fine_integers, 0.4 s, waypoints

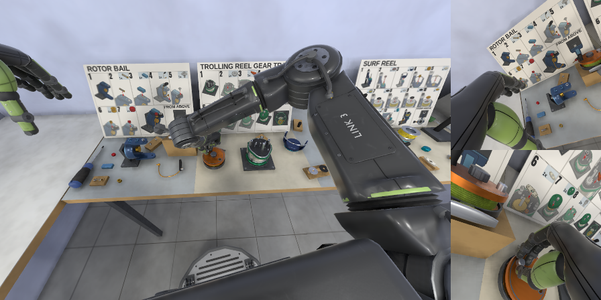R 492 -33 48, 1 -8 -100, 85 -52 5, 6, tips 15 36 124, 24 59 125, 6 56 125, -10 41 61, -21 40 55. L 416 262 328, 0 0 -100, -100 0 0, 96, tips 15 12 123, 21 -106 124, 4 -106 125, -13 -107 122, -28 -104 102. Base. Camera 98 -15 495, 64 -15 -75, -22 -98 0
49216,-3320,4813,26797,14964,-395,629,1512,3633,12393,2420,5932,12549,616,5592,12533,-975,4102,6140,-2129,3997,5524,41640,26170,32847,22210,-22177,-23,9600,1509,1200,12309,2108,-10567,12423,400,-10621,12530,-1252,-10690,12154,-2812,-10438,10221,0,0,0

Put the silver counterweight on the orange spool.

48344,-2645,4805,23742,19504,-571,0,1572,4025,12286,2289,5611,12468,612,5434,12472,-990,4028,6183,-2095,3996,5509,41655,26197,32830,22224,-22189,-27,9600,1509,1198,12309,2108,-10564,12424,400,-10619,12530,-1252,-10690,12154,-2812,-10438,10222,-14,-33,-3
